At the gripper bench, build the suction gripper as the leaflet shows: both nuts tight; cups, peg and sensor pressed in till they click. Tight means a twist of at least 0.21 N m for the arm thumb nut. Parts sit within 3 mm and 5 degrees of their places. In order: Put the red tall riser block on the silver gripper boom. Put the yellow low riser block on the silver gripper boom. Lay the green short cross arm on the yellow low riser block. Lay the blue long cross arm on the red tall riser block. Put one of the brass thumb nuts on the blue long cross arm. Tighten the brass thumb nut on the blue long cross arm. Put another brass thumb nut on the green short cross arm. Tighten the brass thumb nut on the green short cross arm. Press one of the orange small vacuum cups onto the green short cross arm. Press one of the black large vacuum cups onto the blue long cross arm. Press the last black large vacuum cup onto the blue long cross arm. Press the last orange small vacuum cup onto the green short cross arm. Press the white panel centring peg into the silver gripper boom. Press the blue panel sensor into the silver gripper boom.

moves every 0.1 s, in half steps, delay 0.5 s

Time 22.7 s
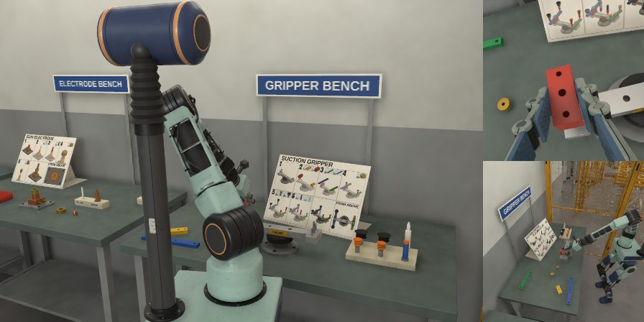C515 R504640635529569567592501460031e457534525

hold
R503500497
R503502497
R503508497
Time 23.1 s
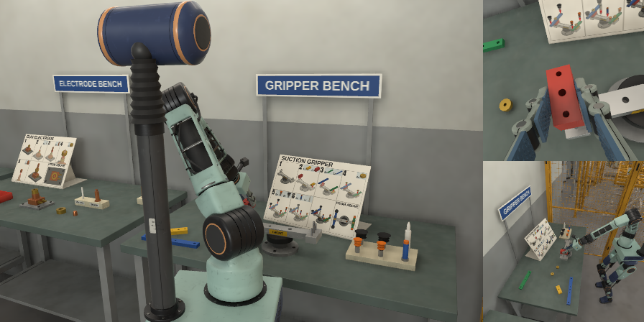C515 R504639635529569567592501460031e459533525

R504510499
R504506499
hold
hold
R503490497
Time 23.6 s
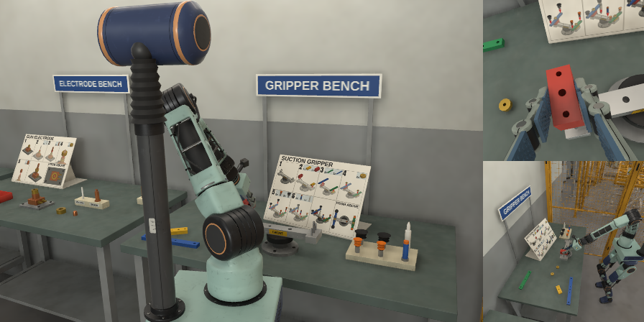C515 R504639634529569567592501460031e458534525

R503482497
R506486498
R506498500
R504502500501502497500
R504502499
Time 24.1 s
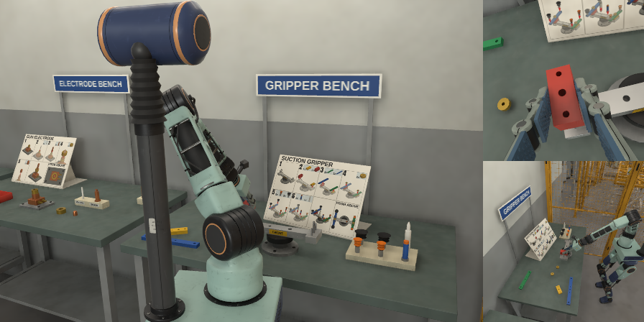C515 R504640635529568567592501460031e457535525

hold
R506500498500500500500
hold
hold
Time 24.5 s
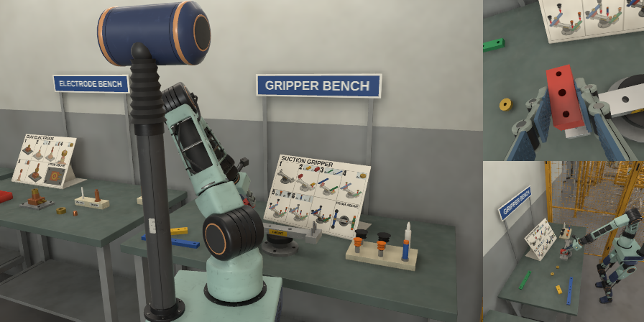C515 R504638634528569567592501460031e459533524

hold
R506504498
R507508497
R507510497
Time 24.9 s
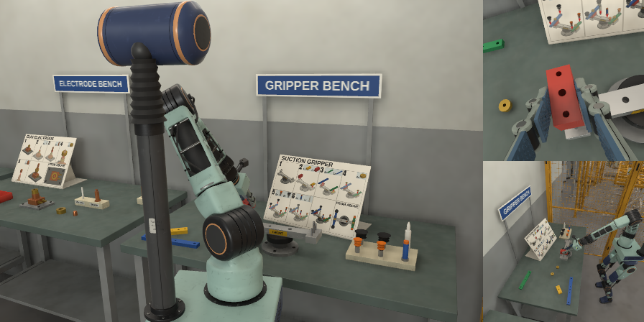C515 R504639634529568567592500460031e457534524

hold
hold
hold
R507490497
R507480497
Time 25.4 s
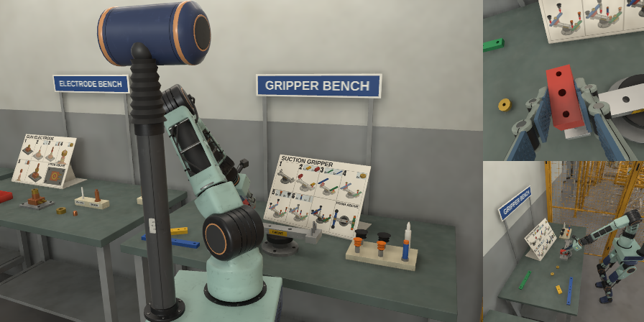C515 R504640634529568567592501460031e457534525

R507484497
R507498497
hold
hold
hold
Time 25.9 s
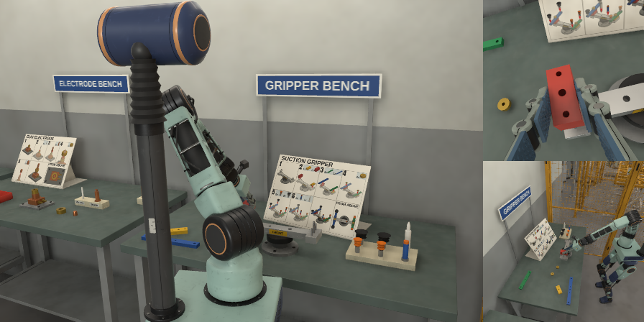C515 R504640634529568567592500460031e457534525

R506502498
R506504498
R506508498
R506510498
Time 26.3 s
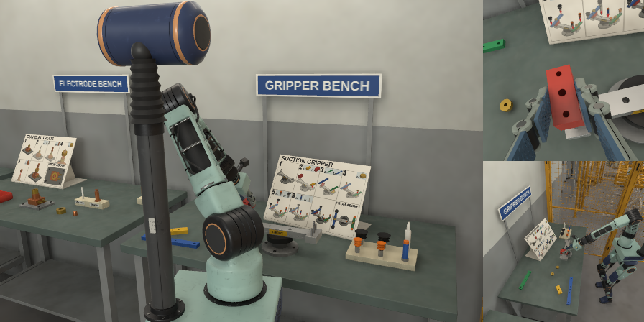C515 R504638634529568567592501460031e458533524

hold
hold
hold
R506488498
R506480498
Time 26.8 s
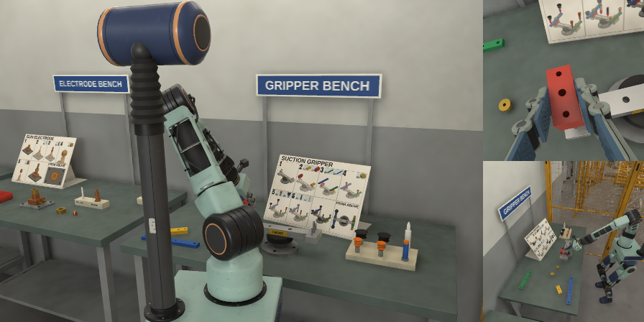C515 R504639634529568567592501460031e457534525

R506486498
R506500498
hold
hold
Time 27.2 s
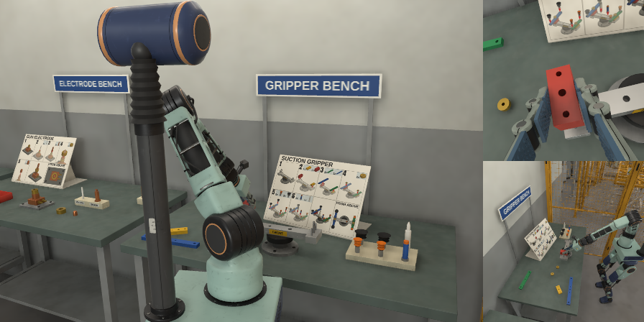C515 R504640634529568567592500460031e456535525

hold
R506498500
R504498500
R505498502
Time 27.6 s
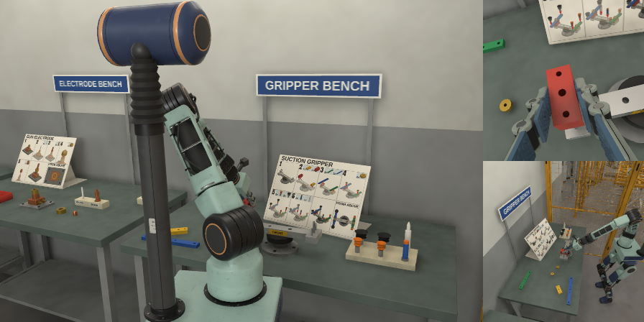C515 R504638634529568567592501460031e458533524

R503496503
hold
hold
R503498503
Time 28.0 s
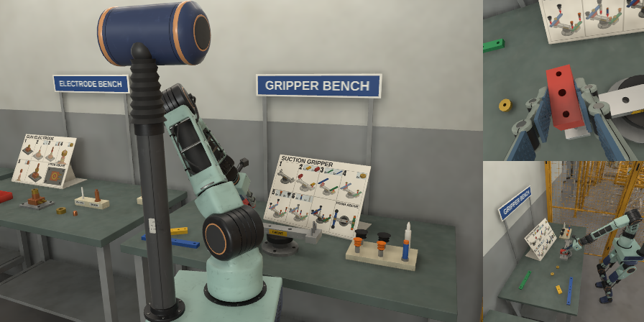C515 R504639635529568567592500460031e458534525

R503502503
R503506503
R503510503
R503508503
R503506503e475518503
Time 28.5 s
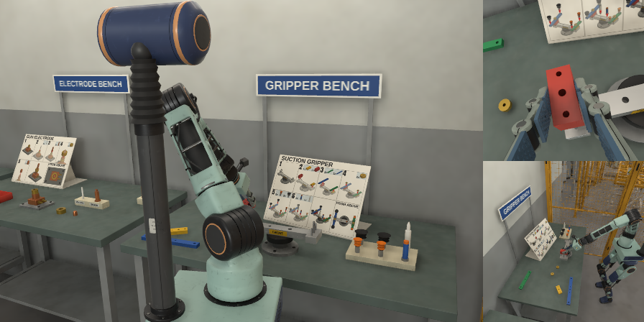C515 R504639635529569567591500460031e458533525

R503504503504502499500e475516503
Re484512502
R504502505
hold
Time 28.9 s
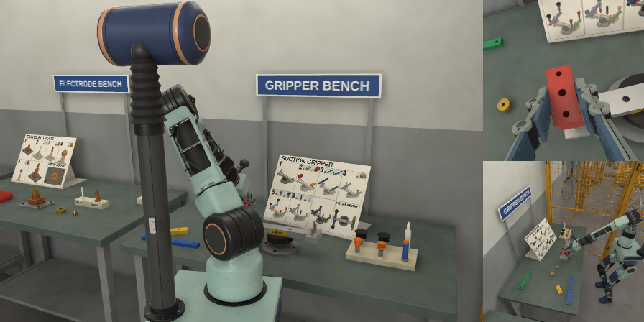C515 R504640635529569567592500460031e457534525

hold
R503496503
R503490503499498498500
R503482503
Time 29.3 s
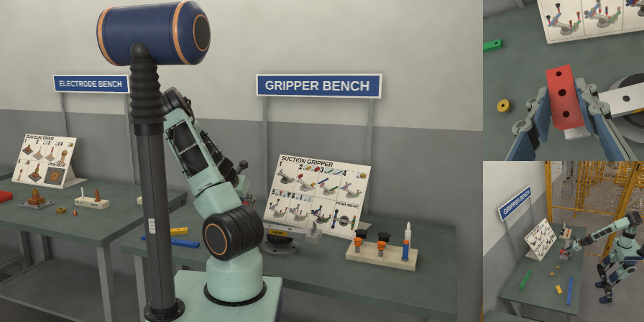C515 R504640634530568567591500459031e455536525

R503482503
hold
R503500503
R503502503
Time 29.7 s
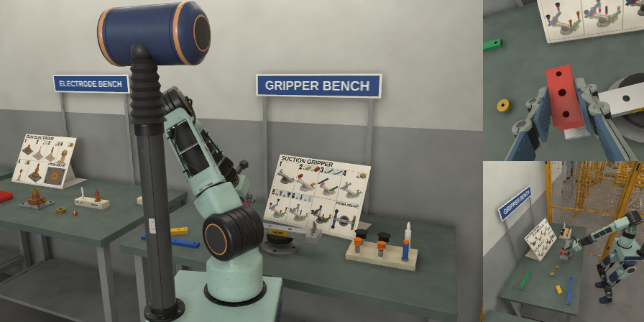C515 R504640635530568567591500459031e455536525

R503506503
hold
hold
hold
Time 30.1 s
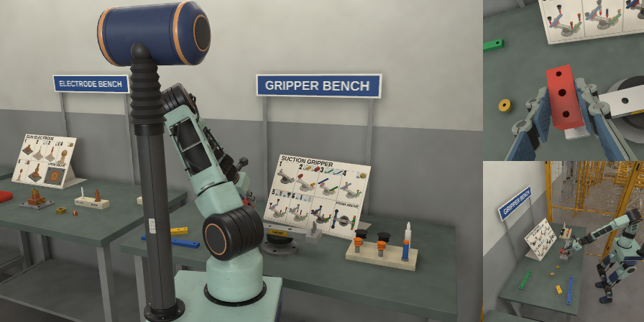C515 R504638635529568567592500460031e458533524

R503494503
R503488501
R503478501
R503472501
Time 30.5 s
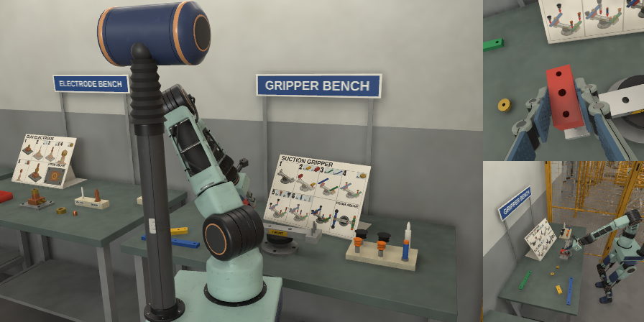C515 R504639635529568567592500460031e457534525

R503476501
R498486501
hold
R498502501
R500506500
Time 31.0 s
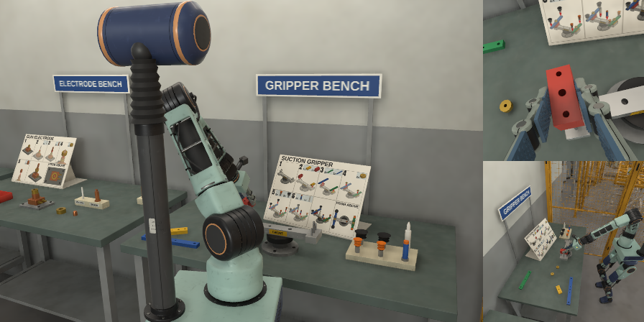C515 R504636635530568567592500460031e458533524

R500506500
hold
hold
hold
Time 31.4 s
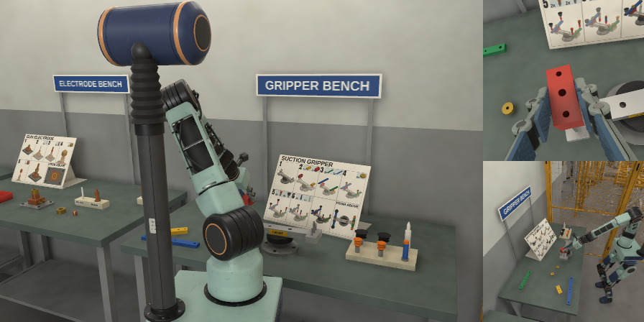C515 R504634635530568567592499460031e460531522

R500500500501500502500
R497502499499500503500
hold
R496500500
R497500499
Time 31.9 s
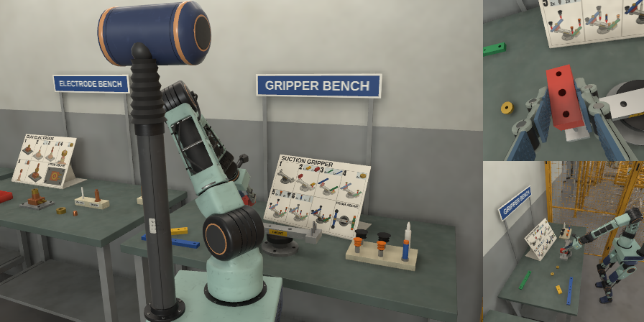C515 R504635635530568567592500460031e459532523

hold
hold
hold
R499504498
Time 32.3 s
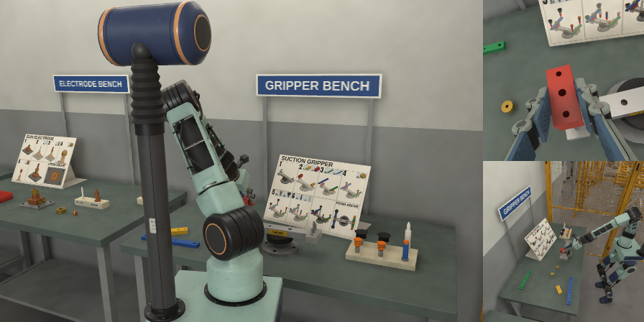C515 R504636635529569567592500460031e460531523

R499510498
R500512500
R500514500498500501500
R499512498
R499508498
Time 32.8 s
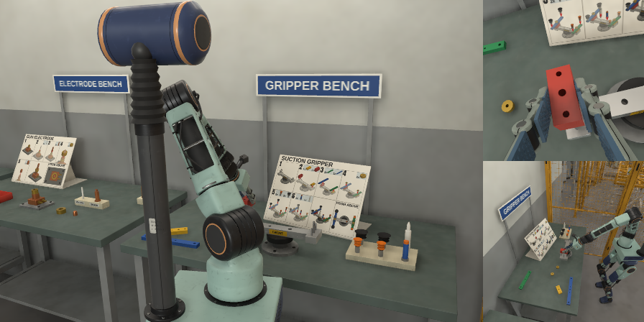C515 R504636635529569567592500460031e460531523

hold
hold
hold
R502498499
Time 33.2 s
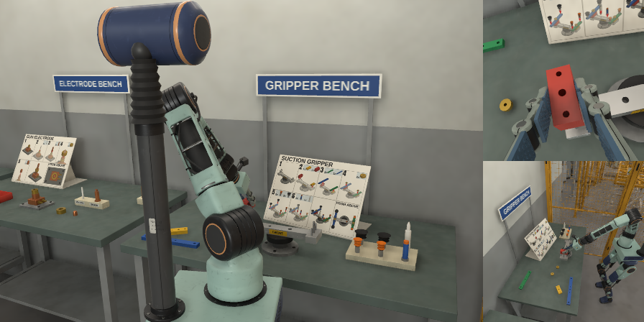C515 R503638634529569566592500460031e459533524

R503500501
R503502501
R500506500
R500508500
R500508500
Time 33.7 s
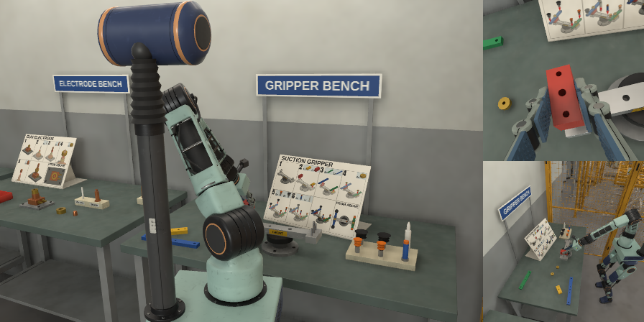C515 R503640634529569566592500460031e458534525

R500508500500500500500
hold
hold
R500506500
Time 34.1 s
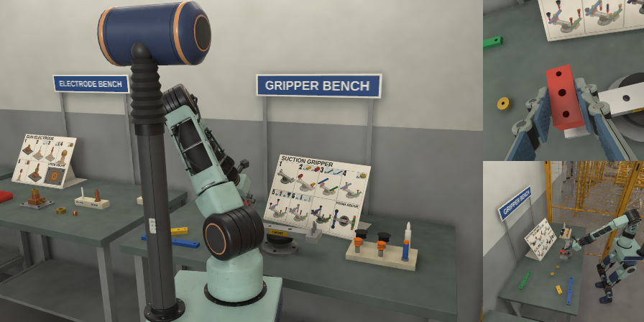C515 R504640635528569566592501460031e458534526

hold
R500504500
R499502498
hold
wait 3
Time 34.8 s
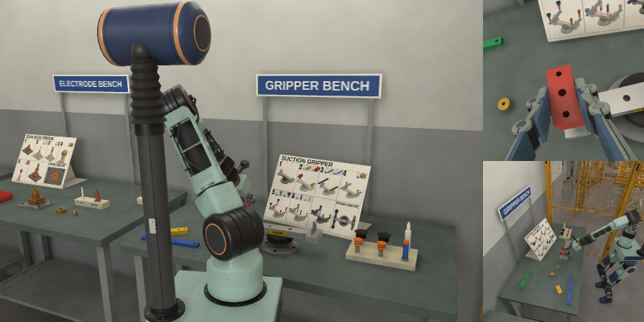C515 R504640635528569567592501460031e458534526

hold
R499504498
R499506498
R499508498
hold
R499510498
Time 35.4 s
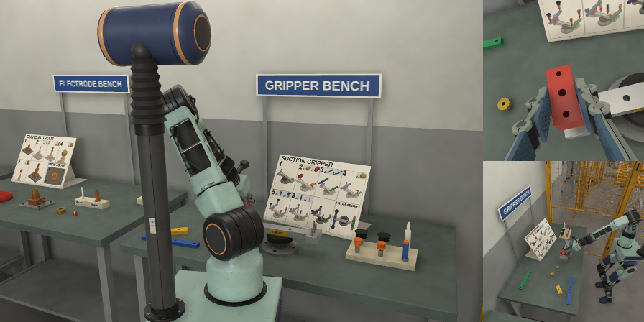C515 R504640634528569567592501460031e457534525

hold
hold
R499506498
R499500498
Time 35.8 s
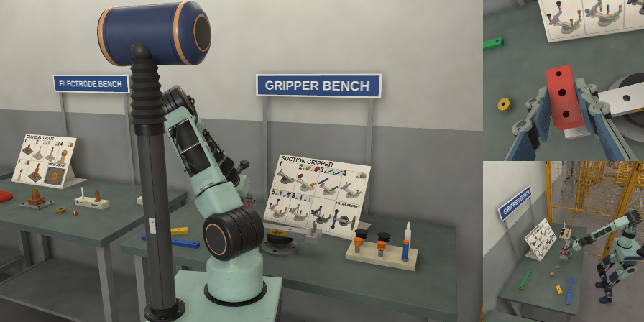C515 R504640634529568567592501460031e457535525

R497496499
R500492500
hold
R500496500
R498502501
hold
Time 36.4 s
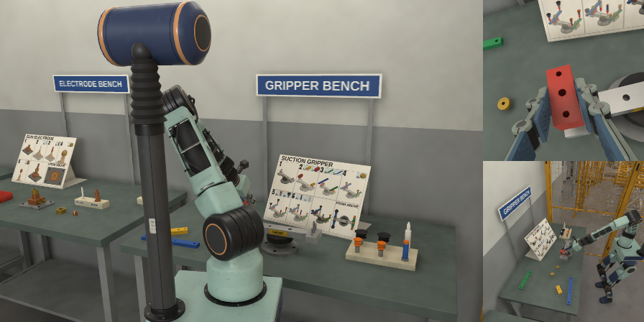C515 R504640634529569567592501460031e457535525

R499502498
hold
hold
R500498500
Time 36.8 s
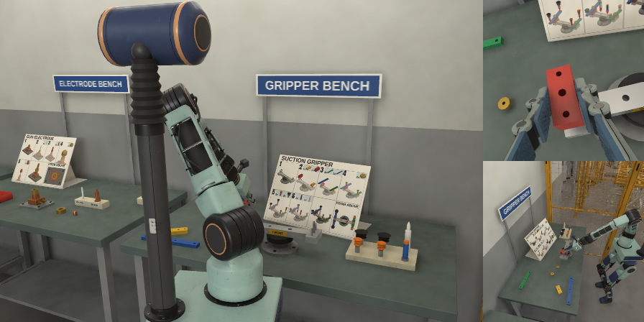C515 R504640634528569566592501460031e458534525

hold
R500500500
R500502500
R500504500
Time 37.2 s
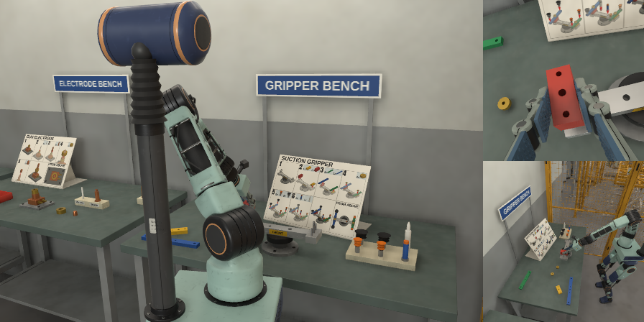C515 R503640634529569567592501460031e457534525

R500508500
hold
R499502498
hold
hold
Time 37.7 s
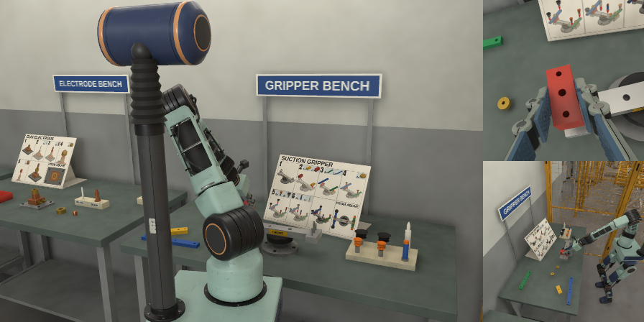C515 R503640634528569566592501460031e458534525

hold
R500504500
R500512500
R500522500
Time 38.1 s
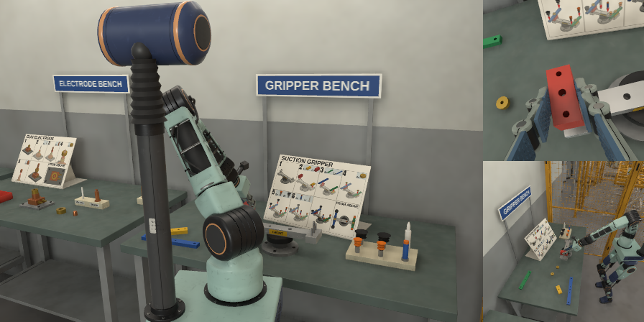C515 R504642634528569566592501460031e457535526

R499530498e471530514
R500532500e463536515
R500532500
R500524500
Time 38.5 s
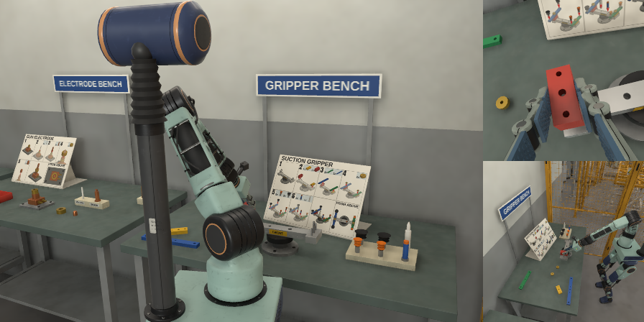C515 R504642634528569566592501460031e457536526

R499516498
hold
hold
hold
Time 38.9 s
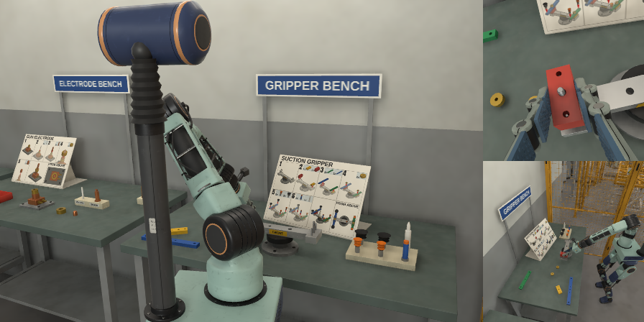C515 R503649634528570566592501460031e451541529

R500502500500500500517
hold
hold
hold
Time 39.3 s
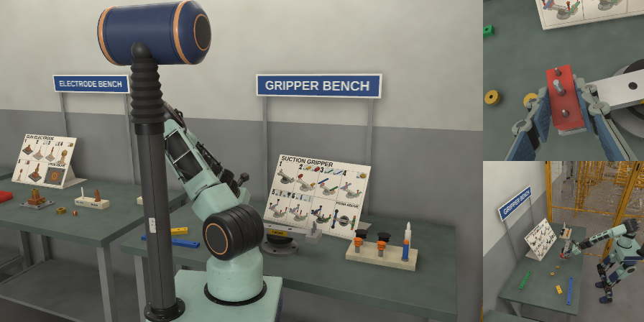C515 R503652634528569567592501460031e448546531

hold
hold
hold
hold
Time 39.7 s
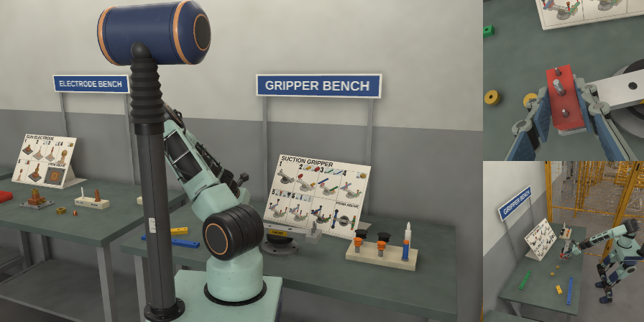C515 R503652634528569567592501460031e447546531

hold
hold
R497482493
R495462487500500500540
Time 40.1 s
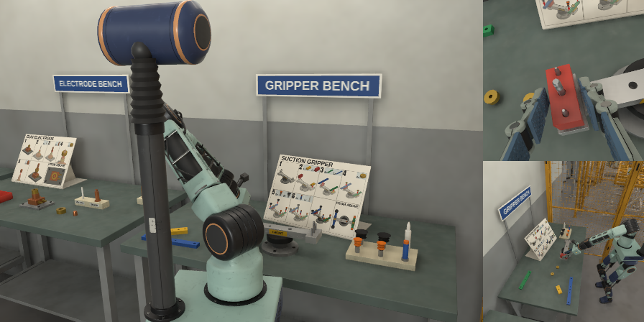C515 R503653634528569566592501460048e447546531

R493436483500496500540
R488420487500492500540
R472428500500486500539
R451446517500482500500
R425470532500482500500
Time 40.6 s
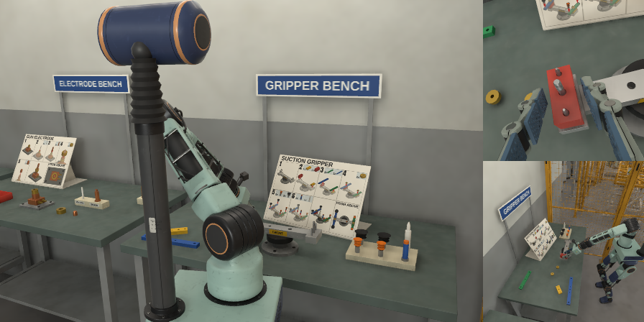C515 R503650633528569567592501460049e448544530

R406488540500482500500
R400500542500482500500
R400502542503480501500
R402510539503480501500
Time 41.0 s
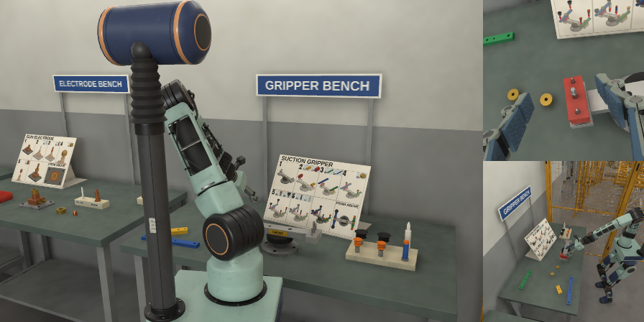C515 R498635632523569569595501468091e457531520

R405520536500480500500
R413530537500482500500
R415540536503482501500
R418552533503480501500
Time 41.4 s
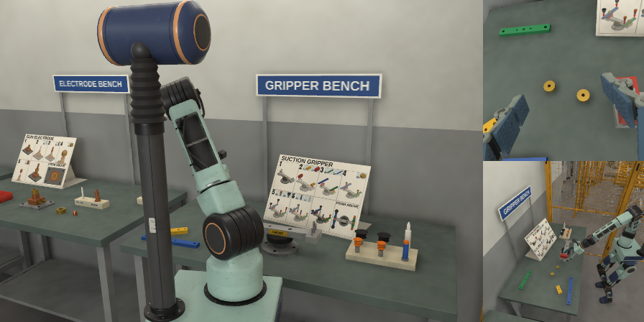C515 R481633640515569571598500479096e462529521

R422562531503480501500
R428570531501480502500
R430572530501482502500
R439564526503484501500
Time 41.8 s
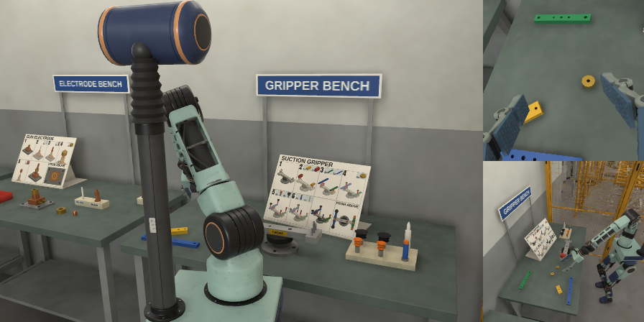C515 R460637648505569572600500493096e460534527

R452552519503486501500
R467534513503490501500
R480522508500494500500
hold
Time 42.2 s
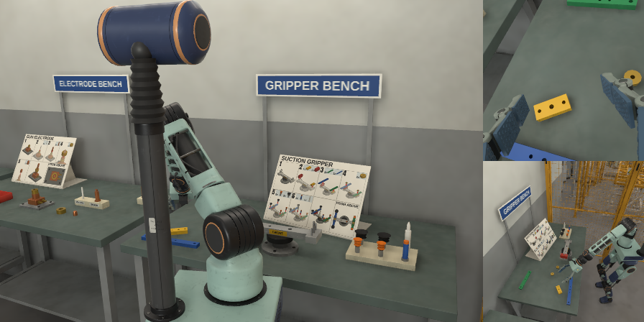C515 R441652656493568573600501509096e452546535

hold
R502500499
hold
hold
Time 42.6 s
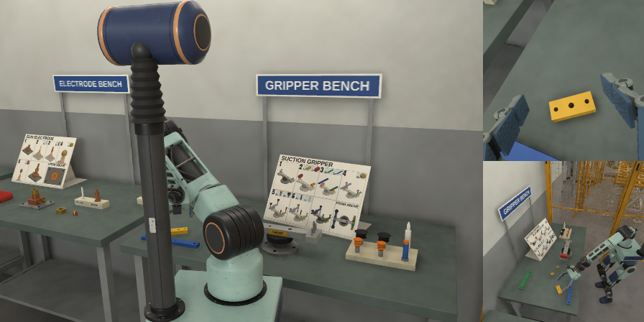C515 R432662660487568572599501517096e447558540

R500500500
R500504500
R501510502
R504522505502500499500
R507536506
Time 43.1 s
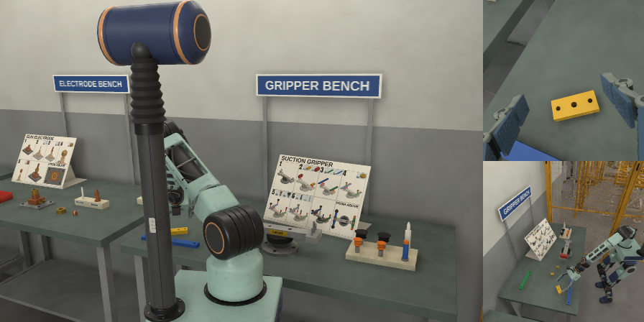C515 R431663660486568572598501518096e447559541

R504544505500500500487
R504544505
R503540503
R500530500
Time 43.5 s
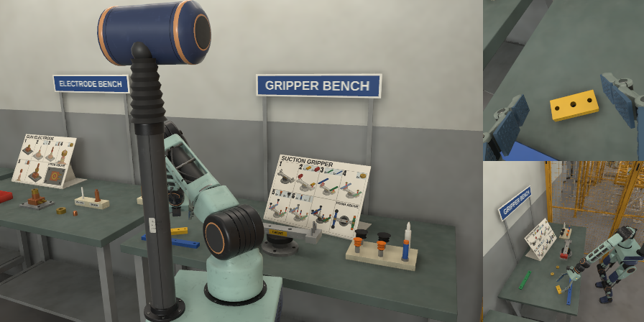C515 R431664660486568572598501518096e447560542

R500516500
R500506500
hold
hold
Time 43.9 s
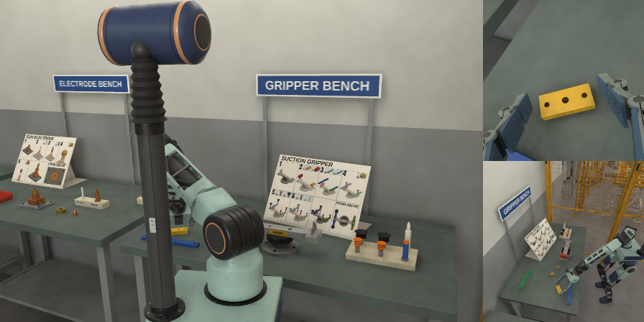C515 R432674661486568572598500519084e442568543

R500500500502500499477
hold
hold
hold
hold
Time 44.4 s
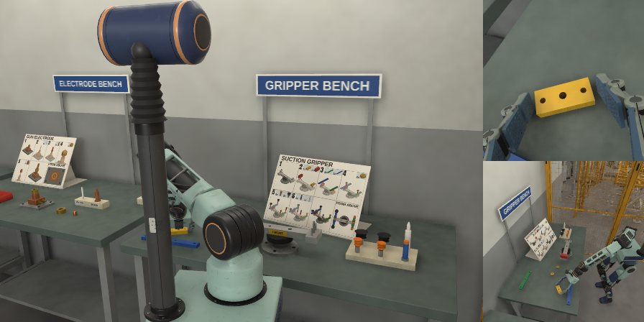C515 R432677661486568572598500519083e440572543

hold
hold
hold
R500486500
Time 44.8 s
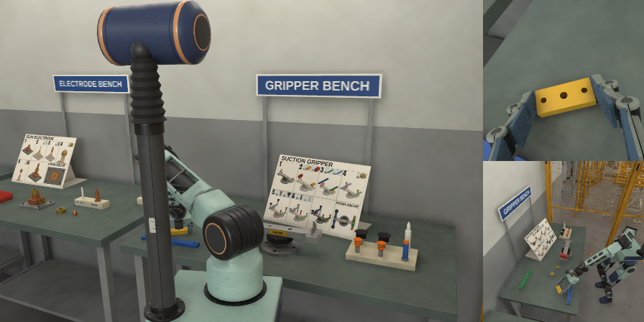C515 R432677661486567573598500519072e439573542

R504472499
R517454493498496501500
R533440487500492500500
R556436480500486500500
R573438473500482500500
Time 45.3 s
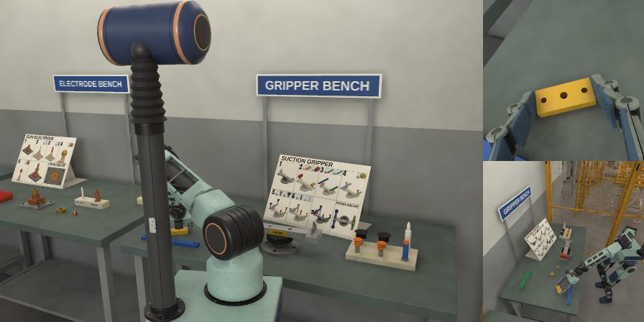C515 R432677661486567573598500519072e439573542

R583440471500480500500
R585440470500482500500
R582440469500482500500
R585438470500480500500
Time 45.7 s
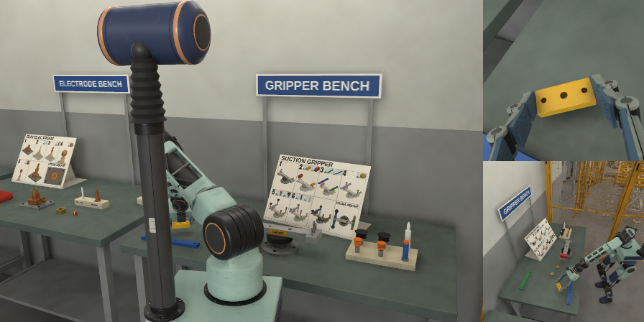C515 R436668660484567572598500521072e443564541

R583438471500480500500
R585438470500480500500
R583440471500480500500
R585440470500480500500e552474490
